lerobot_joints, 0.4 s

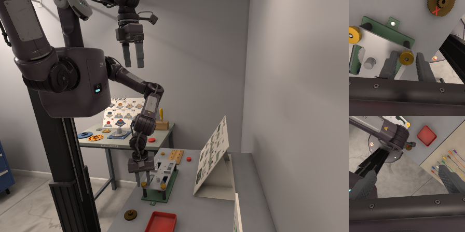R joints 170 31 -121 116 -81 65 125, 334 -139 606, 0 0 -100, 59 -81 0, 110. L joints 62 -5 -105 81 -74 -25 98, 305 -97 86, 0 1 -100, -98 -21 0, 32. Torso joints 936. Base. Camera 520 -807 622, -8 95 -30, 100 7 -5
{"right_j1.pos": 169.9, "right_j2.pos": 31.0, "right_j3.pos": -120.7, "right_j4.pos": 116.3, "right_j5.pos": -81.2, "right_j6.pos": 65.2, "right_j7.pos": 124.7, "right_grip.pos": 100, "left_j1.pos": 62.4, "left_j2.pos": -5.0, "left_j3.pos": -104.7, "left_j4.pos": 81.0, "left_j5.pos": -73.9, "left_j6.pos": -25.2, "left_j7.pos": 97.9, "left_grip.pos": 29, "t1.pos": 936.1, "forward.pos": 0.0, "left.pos": 0.0, "turn_left.pos": 0.0}

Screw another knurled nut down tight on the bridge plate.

{"right_j1.pos": 169.8, "right_j2.pos": 31.1, "right_j3.pos": -120.6, "right_j4.pos": 116.4, "right_j5.pos": -81.2, "right_j6.pos": 65.2, "right_j7.pos": 124.7, "right_grip.pos": 100, "left_j1.pos": 63.3, "left_j2.pos": -5.2, "left_j3.pos": -105.7, "left_j4.pos": 81.3, "left_j5.pos": -73.2, "left_j6.pos": -24.1, "left_j7.pos": 108.0, "left_grip.pos": 17, "t1.pos": 936.0, "forward.pos": 0.0, "left.pos": -0.1, "turn_left.pos": 0.0}
